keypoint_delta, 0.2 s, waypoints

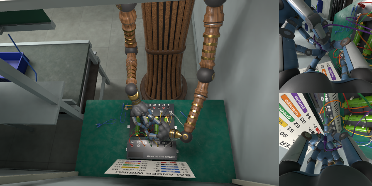R -75 1195 270, 28 70 -66, 89 7 46, 25, tips 0 -22 179, 22 0 179, 0 23 179, -22 0 179. L -80 1212 259, -93 21 30, 37 53 76, 4, tips 0 12 161, 115 0 177, 0 -12 161, -116 0 177. Base. Camera 1466, -9 92 39, 99 10 0

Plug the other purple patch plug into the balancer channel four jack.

R500500500508500505490499495t500505500i495500500m500494500r506500500 L500500500498498496502502503t500490492i500500500m500517487r500500500 B500500500
